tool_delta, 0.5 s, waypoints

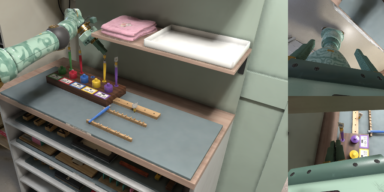R -168 534 1278, 70 69 -20, -27 -1 -96, 3. L -672 396 1065, 0 100 0, 99 0 -11, 110. Base. Camera 1609, 2 52 85, 100 -5 0

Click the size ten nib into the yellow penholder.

R491500509501500500497 L500499500500500500500 B500500500
